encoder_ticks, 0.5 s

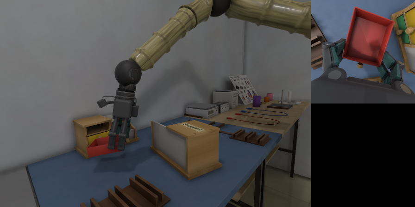R joints 116 5 39 83 -55 -41 33, 856 73 92, 17 11 -98, 38 -92 -4, 92. Torso joints 621. Base. Camera 542 537 306, 35 -92 -16, -94 -34 -5
3373,2103,2495,2997,1424,1582,2428,92,621,0,0,2048

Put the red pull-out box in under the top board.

3441,1990,2397,2954,1536,1539,2804,82,619,0,0,2048
